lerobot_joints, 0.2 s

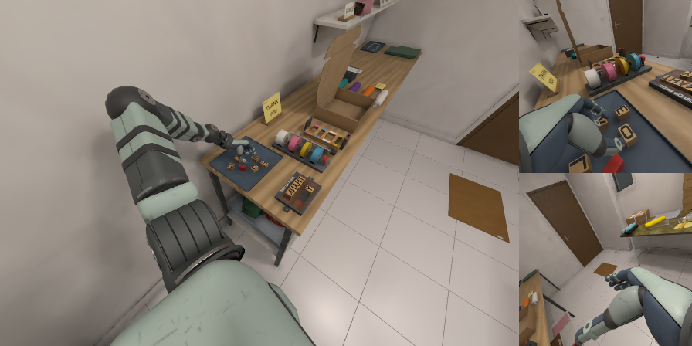R joints 158 69 68 141 73 14 68, 460 -225 385, 68 65 -33, 61 -76 -24, 81, tips 13 -10 103, 18 89 104, 3 90 105, -11 90 102. L joints 166 67 -44 93 -21 -28 -39, 410 486 64, 8 -55 -83, -99 -17 1, 25, tips 13 -13 104, 13 -66 105, 5 -37 62, -8 -34 55. Torso joints 695. Base. Head 49 51. Camera 102 59 622, 40 47 -78, 76 -65 0
{"right_j1.pos": 157.5, "right_j2.pos": 68.7, "right_j3.pos": 68.4, "right_j4.pos": 141.4, "right_j5.pos": 72.8, "right_j6.pos": 13.8, "right_j7.pos": 67.8, "right_grip.pos": 100, "right_thumb_x.pos": 12.5, "right_thumb_y.pos": -10.3, "right_thumb_z.pos": 103.3, "right_index_x.pos": 17.8, "right_index_y.pos": 89.0, "right_index_z.pos": 104.3, "right_middle_x.pos": 3.3, "right_middle_y.pos": 89.6, "right_middle_z.pos": 105.3, "right_ring_x.pos": -10.6, "right_ring_y.pos": 89.9, "right_ring_z.pos": 102.2, "left_j1.pos": 166.2, "left_j2.pos": 67.0, "left_j3.pos": -43.7, "left_j4.pos": 92.9, "left_j5.pos": -21.5, "left_j6.pos": -27.6, "left_j7.pos": -39.0, "left_grip.pos": 31, "left_thumb_x.pos": 13.0, "left_thumb_y.pos": -13.3, "left_thumb_z.pos": 104.2, "left_index_x.pos": 12.6, "left_index_y.pos": -65.7, "left_index_z.pos": 105.2, "left_middle_x.pos": 5.0, "left_middle_y.pos": -36.9, "left_middle_z.pos": 62.0, "left_ring_x.pos": -8.4, "left_ring_y.pos": -33.7, "left_ring_z.pos": 55.1, "t1.pos": 694.8, "forward.pos": 0.0, "left.pos": 0.0, "turn_left.pos": 0.0, "pan.pos": 49.5, "tilt.pos": 51.5}

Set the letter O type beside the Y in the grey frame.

{"right_j1.pos": 157.5, "right_j2.pos": 68.7, "right_j3.pos": 68.4, "right_j4.pos": 141.3, "right_j5.pos": 72.8, "right_j6.pos": 13.8, "right_j7.pos": 67.8, "right_grip.pos": 100, "right_thumb_x.pos": 12.5, "right_thumb_y.pos": -10.3, "right_thumb_z.pos": 103.3, "right_index_x.pos": 17.8, "right_index_y.pos": 89.0, "right_index_z.pos": 104.3, "right_middle_x.pos": 3.3, "right_middle_y.pos": 89.6, "right_middle_z.pos": 105.3, "right_ring_x.pos": -10.6, "right_ring_y.pos": 89.9, "right_ring_z.pos": 102.2, "left_j1.pos": 162.8, "left_j2.pos": 66.7, "left_j3.pos": -42.3, "left_j4.pos": 93.9, "left_j5.pos": -23.4, "left_j6.pos": -25.3, "left_j7.pos": -38.6, "left_grip.pos": 32, "left_thumb_x.pos": 13.0, "left_thumb_y.pos": -13.1, "left_thumb_z.pos": 104.2, "left_index_x.pos": 12.6, "left_index_y.pos": -64.9, "left_index_z.pos": 105.2, "left_middle_x.pos": 5.0, "left_middle_y.pos": -37.2, "left_middle_z.pos": 62.0, "left_ring_x.pos": -8.4, "left_ring_y.pos": -33.7, "left_ring_z.pos": 54.5, "t1.pos": 694.5, "forward.pos": 0.1, "left.pos": -0.1, "turn_left.pos": 0.0, "pan.pos": 49.5, "tilt.pos": 51.4}
